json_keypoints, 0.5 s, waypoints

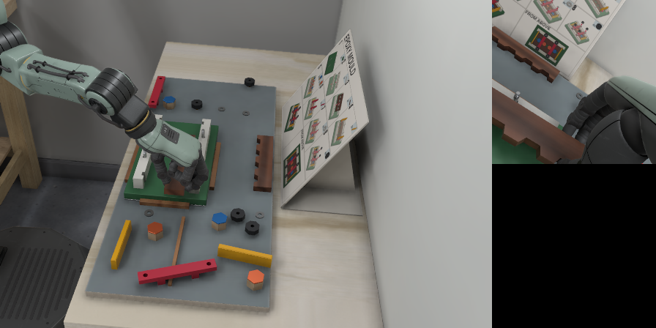R 586 -250 98, -1 5 -100, 100 -7 -1, 28, tips 19 31 148, 31 77 150, 8 78 149, -14 52 67. Base. Camera 681 -1146 892, 4 77 -64, 100 0 7
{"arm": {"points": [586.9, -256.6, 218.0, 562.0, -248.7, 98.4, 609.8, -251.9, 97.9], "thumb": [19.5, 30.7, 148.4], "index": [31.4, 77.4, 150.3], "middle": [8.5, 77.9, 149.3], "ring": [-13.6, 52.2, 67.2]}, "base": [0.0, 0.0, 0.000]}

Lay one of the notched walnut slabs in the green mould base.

{"arm": {"points": [586.1, -258.5, 206.6, 569.4, -249.1, 87.0, 602.5, -251.5, 86.8], "thumb": [21.8, 53.3, 141.6], "index": [29.2, 65.2, 146.7], "middle": [7.5, 68.7, 145.7], "ring": [-13.6, 52.3, 67.2]}, "base": [0.1, 0.0, 0.000]}
